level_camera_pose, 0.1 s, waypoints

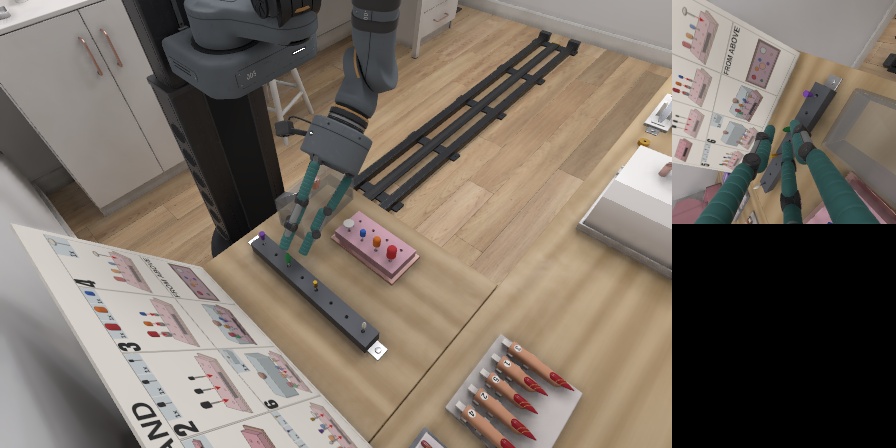R -91 503 373, -45 65 -62, -54 36 76, 28. Base. Camera 577, -3 78 63, 100 4 0
R477626343455565438446536576028 B500500500

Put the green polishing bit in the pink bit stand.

R476627342455564438446536576020
